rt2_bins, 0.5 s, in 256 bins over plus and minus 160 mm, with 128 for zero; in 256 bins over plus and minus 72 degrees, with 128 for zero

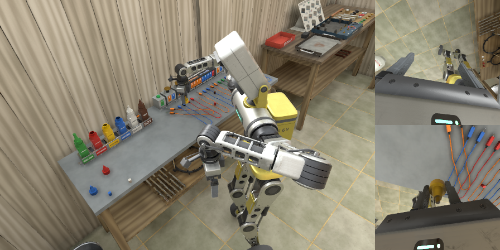R 322 -438 186, -1 0 -100, -40 -92 0, 39. L 303 317 360, 0 0 -100, 0 -100 0, 110. Base. Camera 390 857 1095, -4 -76 -65, -99 13 -9

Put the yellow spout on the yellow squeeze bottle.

0 132 103 144 128 128 128 183 128 128 128 128 128 128 0 128 128 128
